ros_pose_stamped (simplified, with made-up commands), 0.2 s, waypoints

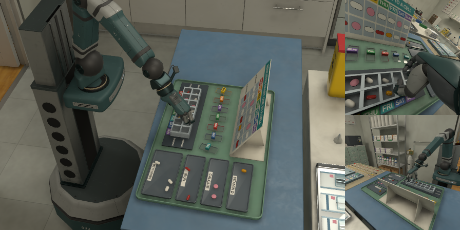R 507 -195 49, 12 14 -98, 76 -65 0, 14, tips 17 27 106, 17 67 108, 6 43 74. Base. Camera 780 -1377 1275, -19 69 -70, 97 23 -3
pose: {position: {x: 0.5066, y: -0.1953, z: 0.0494}, orientation: {x: -0.905, y: -0.415, z: -0.086, w: 0.041}}
gripper: {position: 0.0138}
thumb: {thumb_x: 0.0172, thumb_y: 0.0266, thumb_z: 0.1061}
index: {index_x: 0.0172, index_y: 0.0674, index_z: 0.1077}
middle: {middle_x: 0.0065, middle_y: 0.0433, middle_z: 0.0742}
base: {forward: 0.0000, left: 0.0000, turn_left: 0.000}

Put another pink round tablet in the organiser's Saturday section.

pose: {position: {x: 0.5301, y: -0.2360, z: 0.0466}, orientation: {x: -0.911, y: -0.402, z: -0.083, w: 0.032}}
thumb: {thumb_x: 0.0169, thumb_y: 0.0263, thumb_z: 0.1069}
index: {index_x: 0.0171, index_y: 0.0672, index_z: 0.1076}
middle: {middle_x: 0.0065, middle_y: 0.0434, middle_z: 0.0743}
base: {forward: 0.0001, left: 0.0000, turn_left: -0.001}
